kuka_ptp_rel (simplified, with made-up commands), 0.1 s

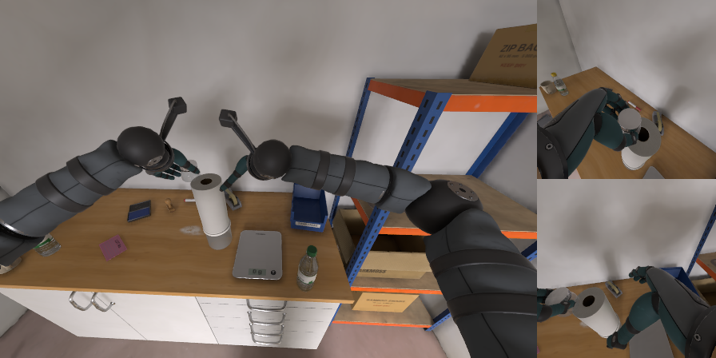R joints 99 22 -83 96 -130 72 -58, 566 50 350, 33 61 -72, 89 -46 1, 96, tips 15 -21 118, 21 114 120, 4 114 120, -13 115 117, -28 110 98. L joints 91 44 -70 98 45 -88 115, 598 190 357, 53 -35 -77, -56 -83 -1, 40, tips 15 -19 124, 21 -72 125, 4 -76 125, -12 -70 122, -28 -71 109. Torso joints 725. Camera 145 -5 615, 83 -6 -56, -7 -100 0

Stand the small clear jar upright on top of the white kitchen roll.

L: PTP_REL {A1 -0.14, A2 -1.88, A3 -0.32, A4 -1.89, A5 -0.76, A6 0.35, A7 0.15}
L: GRIP(25.7)
